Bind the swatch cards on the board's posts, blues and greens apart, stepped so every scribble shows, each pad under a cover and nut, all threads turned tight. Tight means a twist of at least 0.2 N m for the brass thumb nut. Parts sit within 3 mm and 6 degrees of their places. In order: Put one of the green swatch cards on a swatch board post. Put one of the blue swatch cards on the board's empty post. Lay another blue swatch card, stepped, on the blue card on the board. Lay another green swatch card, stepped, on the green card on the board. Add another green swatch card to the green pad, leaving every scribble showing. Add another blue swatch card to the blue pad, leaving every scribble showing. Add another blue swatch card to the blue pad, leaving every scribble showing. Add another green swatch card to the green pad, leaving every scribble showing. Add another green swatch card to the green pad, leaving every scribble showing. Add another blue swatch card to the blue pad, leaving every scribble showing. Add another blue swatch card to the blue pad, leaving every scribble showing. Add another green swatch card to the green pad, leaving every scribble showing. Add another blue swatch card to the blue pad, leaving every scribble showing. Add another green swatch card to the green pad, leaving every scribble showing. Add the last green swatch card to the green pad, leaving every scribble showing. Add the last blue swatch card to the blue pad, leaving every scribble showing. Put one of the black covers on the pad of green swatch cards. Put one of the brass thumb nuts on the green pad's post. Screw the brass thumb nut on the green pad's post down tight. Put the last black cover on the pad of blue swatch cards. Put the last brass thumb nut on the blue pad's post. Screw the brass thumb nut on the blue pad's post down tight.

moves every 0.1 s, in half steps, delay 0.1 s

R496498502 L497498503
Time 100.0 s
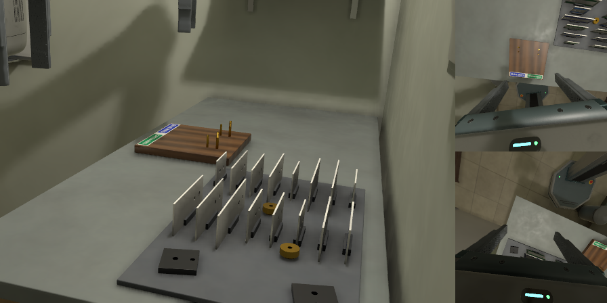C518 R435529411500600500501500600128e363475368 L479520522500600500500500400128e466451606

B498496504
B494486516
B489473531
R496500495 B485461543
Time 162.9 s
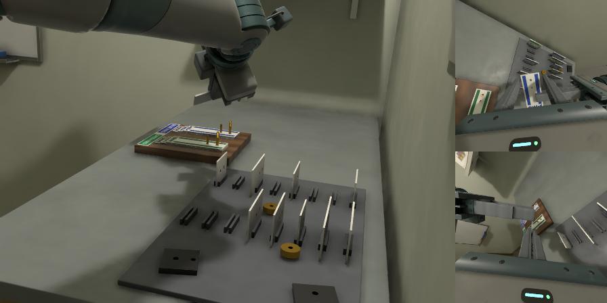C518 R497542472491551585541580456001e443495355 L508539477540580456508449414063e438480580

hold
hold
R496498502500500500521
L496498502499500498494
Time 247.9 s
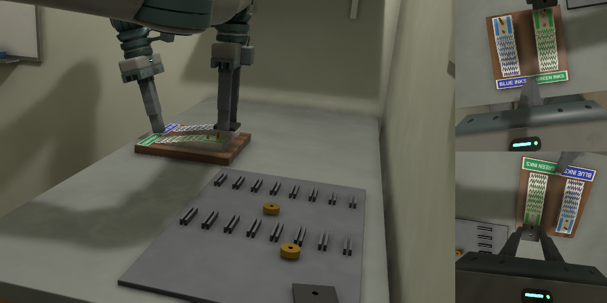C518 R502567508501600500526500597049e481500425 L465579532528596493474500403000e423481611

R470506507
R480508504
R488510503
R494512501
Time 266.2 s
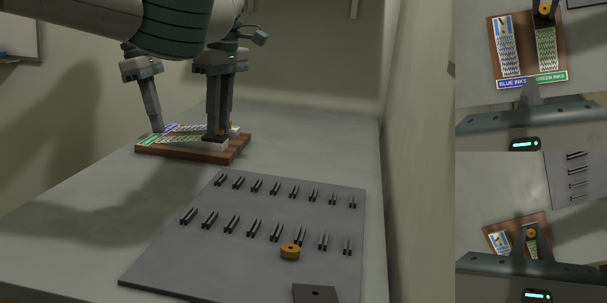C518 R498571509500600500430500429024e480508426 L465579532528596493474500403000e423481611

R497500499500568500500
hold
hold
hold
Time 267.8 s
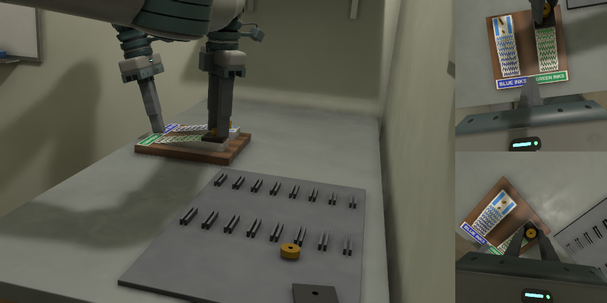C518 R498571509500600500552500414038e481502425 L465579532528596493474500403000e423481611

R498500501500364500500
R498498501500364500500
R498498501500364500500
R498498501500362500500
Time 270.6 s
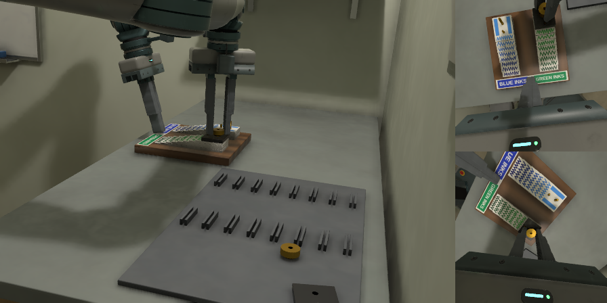C518 R498571508500600500599500512025e481501425 L465579532528596493474500403000e423481611

R498500501500640500500
R498500501500638500500
R498500501500638500500
R498500501501638502500
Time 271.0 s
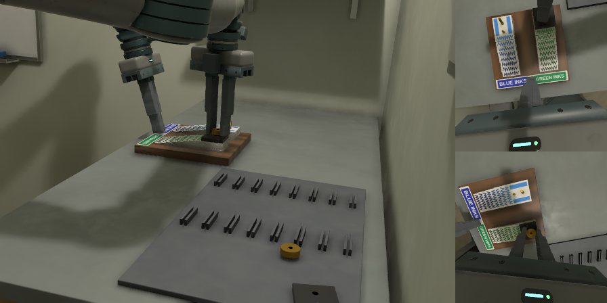C518 R498571508500600500575500434025e480503425 L465579532528596493474500403000e423481611

R498500501503638501500
R498500501502638499500e499508503
R498500501500640500500
R498500501500640500500
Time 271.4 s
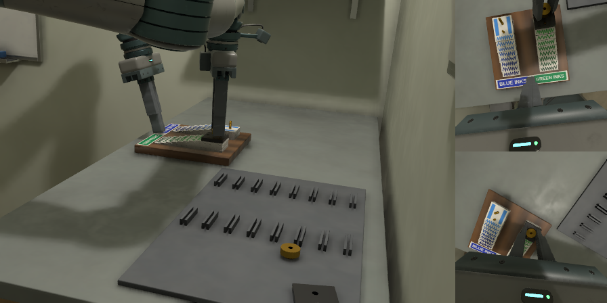C518 R498571509500600500500500400025e480505425 L465579532528596493474500403000e423481611

R498500501500640500500
R498500501500638500500
R498500501500638500500
R498500501502612499500
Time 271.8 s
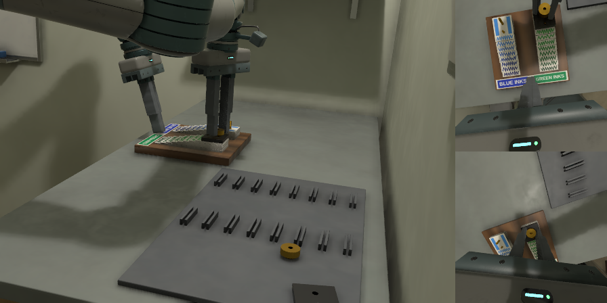C518 R498571509500600500424500435025e480507426 L465579532528596493474500403000e423481611

R498500501502568499500
hold
R497500499500508500500
hold
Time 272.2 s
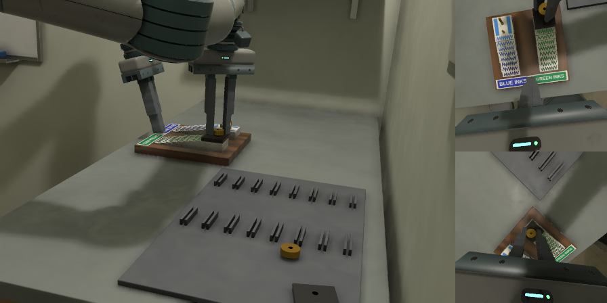C518 R498571509500600500405500469025e480509426 L465579532528596493474500403000e423481611

hold
R497500499500452500513
R497500499500406500500
R498498501500374500500
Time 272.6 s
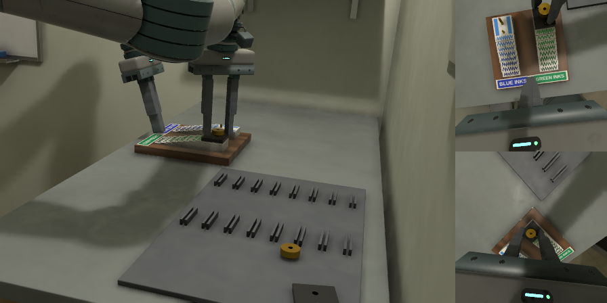C518 R498572508500600500410500456038e480509426 L465579532528596493474500403000e423481611

R499496503500364500500
R499496503502362499500e503482503
R498496501502362499500
R497498499499362498500
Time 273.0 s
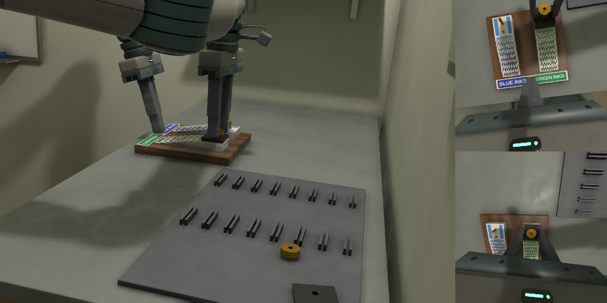C518 R498571509500600500471500404038e480507426 L465579532528596493474500403000e423481611

R497498499499362498500
R498498501499362498500
R498498501500362500500
R498498501500362500500
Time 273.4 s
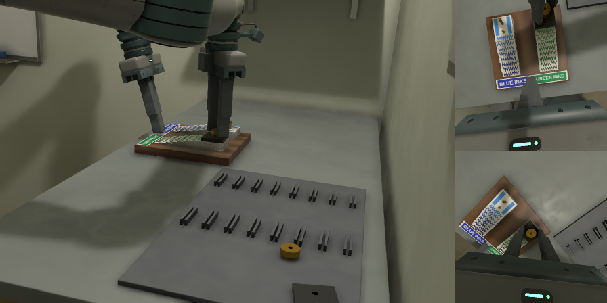C518 R498571509500600500553500415038e480504425 L465579532528596493474500403000e423481611

R497498499500362500500
R498498501500362500500
R498498501500362500500
R498498501500362500500
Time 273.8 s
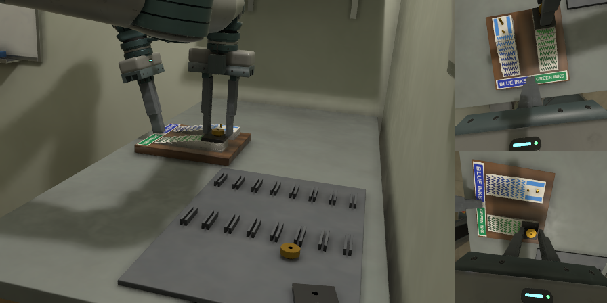C518 R498571509500600500599500483038e481503425 L465579532528596493474500403000e423481611

R497498499500362500500e502488504
R497498499500362500500
R498498501500362500500
R498498501499362498500
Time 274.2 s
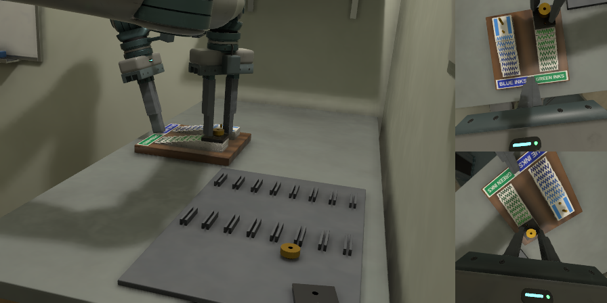C518 R498571509500600500578500563038e481501425 L465579532528596493474500403000e423481611

R498498501499362498500
R497498499500362500500
R497498499500364500500
R497498499500364500500
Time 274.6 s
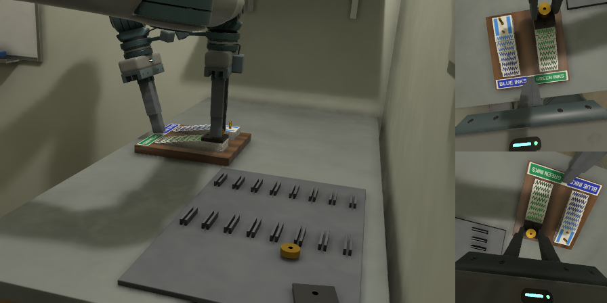C518 R498571509500600500504500600038e481499425 L465579532528596493474500403000e423481611

R498498501500362500500
R498498501499368498500
R498498501499438498500e501492508
R498498501500528500475
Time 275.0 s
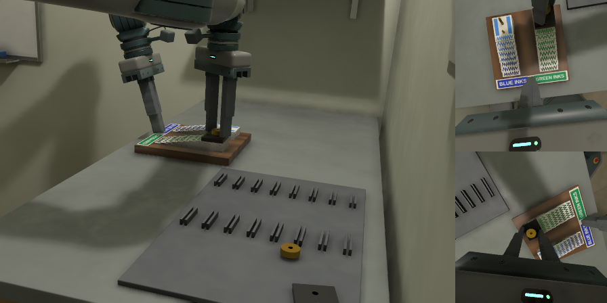C518 R498571509500600500431500573038e481499425 L465579532528596493474500403000e423481611

R498498501500600500500
R498500501500630500500
R497500499500636500500
R498500501501638502500
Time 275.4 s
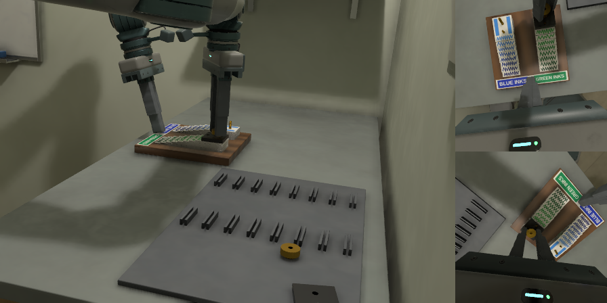C518 R498571509500600500479500598024e481498425 L465579532528596493474500403000e423481611

R498500501501638502500
R498500501500638500500e500504500
R498500501500638500500
R498500501500638500500
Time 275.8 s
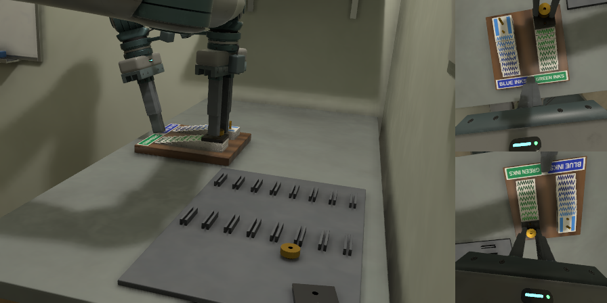C518 R498571508500600500559500581024e481500425 L465579532528596493474500403000e423481611

R498500501500638500500
R498500501500638500500
R498500501500638500500
R498500501500638500500
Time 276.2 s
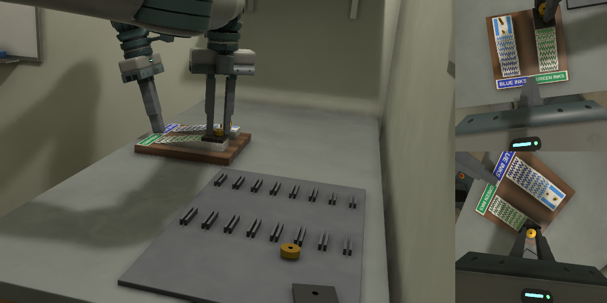C518 R498571508500600500600500509024e481501425 L465579532528596493474500403000e423481611

R498500501500638500500
R498500501500638500500
R498500501502638499500
R498500501502638499500
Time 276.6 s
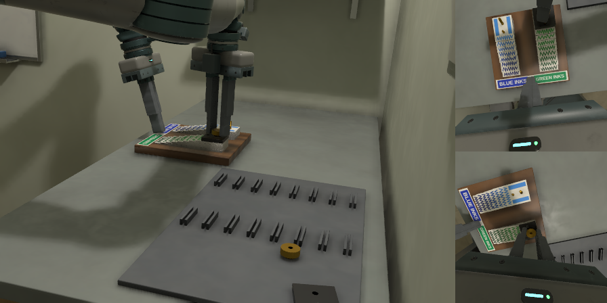C518 R498571508500600500573500431024e481503425 L465579532528596493474500403000e423481611

R498500501500638500500
R498500501501638502500e499508503
R498500501501638502500
R498500501500638500500
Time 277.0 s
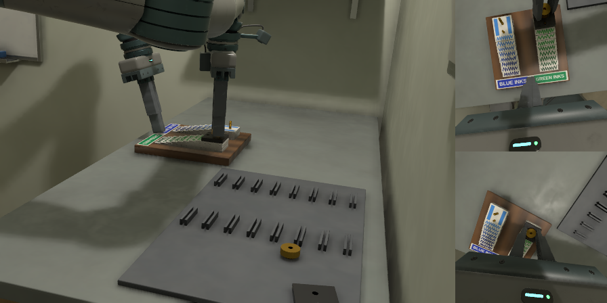C518 R498571509500600500497500400024e480505425 L465579532528596493474500403000e423481611

R498500501500638500500
R498500501500638500500
R498500501500638500500
R498500501500610500500
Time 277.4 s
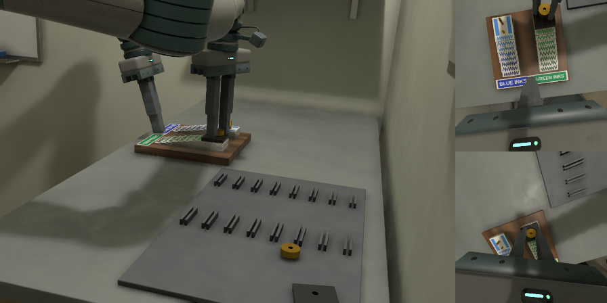C518 R498572509500600500423500436024e480507425 L465579532528596493474500403000e423481611

R498500501500564500500
hold
hold
hold
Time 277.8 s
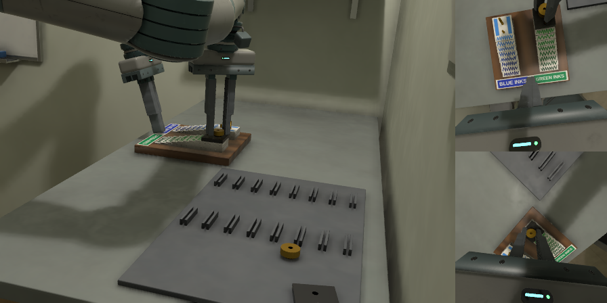C518 R498572509500600500405500470024e480509426 L465579532528596493474500403000e423481611

R497500499500492500514
R497500499500454500500
R498500501500410500500
R498496501500378500500
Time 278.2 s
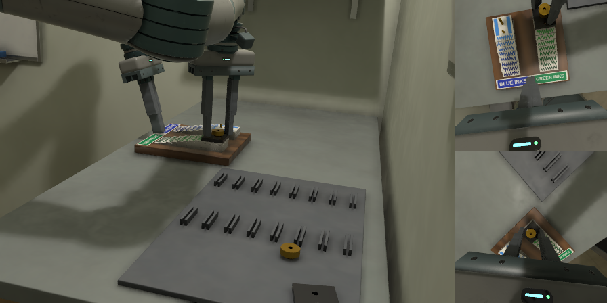C518 R498572508500600500410500455038e480509425 L465579532528596493474500403000e423481611

R498496501500366500500
R497496499499364498500
R497498499502364499500
R498498501502364499500e503484501
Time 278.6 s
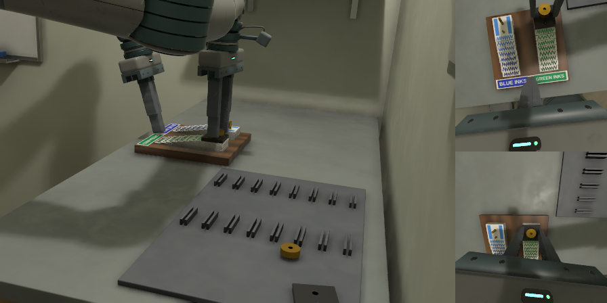C518 R498572509500600500470500405038e480507426 L465579532528596493474500403000e423481611

R498498501500364500500
R498498501499364498500
R498498501499362498500
R497498499500362500500
